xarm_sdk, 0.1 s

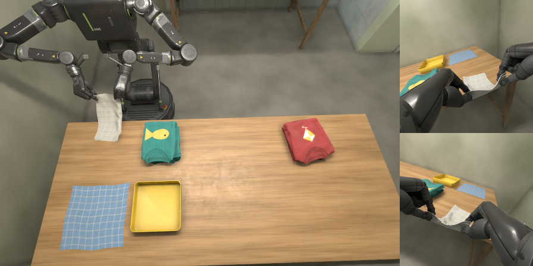R 425 -60 122, 21 44 -87, 97 -1 23, 0, tips 15 41 125, 16 54 126, 6 45 63, -10 43 56, -22 42 51. L 425 46 121, 20 -44 -87, -97 1 -23, 0, tips 15 -39 125, 17 -52 126, 7 -45 63, -10 -43 56, -22 -42 51. Base. Camera 1102 468 1074, -42 1 -91, 5 100 -1
right.set_servo_cartesian([425.0, -60.1, 121.9, 165.2, -25.3, 95.6])
right.set_gripper_position(0)
right.move_thumb(14.5, 41.2, 125.3)
right.move_index(16.2, 53.9, 126.2)
right.move_middle(6.4, 44.9, 62.8)
right.move_ring(-10.0, 43.2, 55.8)
right.move_little(-21.8, 41.9, 51.0)
left.set_servo_cartesian([425.0, 46.1, 121.4, -165.3, -25.4, -96.9])
left.set_gripper_position(0)
left.move_thumb(14.6, -39.0, 125.4)
left.move_index(17.1, -52.2, 125.9)
left.move_middle(6.5, -44.8, 62.6)
left.move_ring(-10.0, -43.3, 55.8)
left.move_little(-21.8, -41.6, 51.0)
base.move(0.0, 0.0, 0.0)

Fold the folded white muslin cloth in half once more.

right.set_servo_cartesian([420.2, -60.0, 126.3, 168.2, -25.5, 94.4])
right.move_thumb(17.2, 64.8, 115.8)
right.move_index(21.1, 28.6, 114.7)
right.move_middle(6.4, 44.7, 62.9)
right.move_ring(-10.1, 42.9, 55.7)
right.move_little(-21.4, 41.9, 51.0)
left.set_servo_cartesian([420.6, 46.1, 125.8, -168.3, -25.3, -95.7])
left.set_gripper_position(4)
left.move_thumb(17.5, -63.3, 115.9)
left.move_index(21.4, -29.5, 115.9)
left.move_middle(6.5, -44.6, 62.7)
left.move_ring(-10.2, -43.0, 55.7)
left.move_little(-21.5, -41.6, 51.0)
base.move(0.2, 0.2, 0.0)
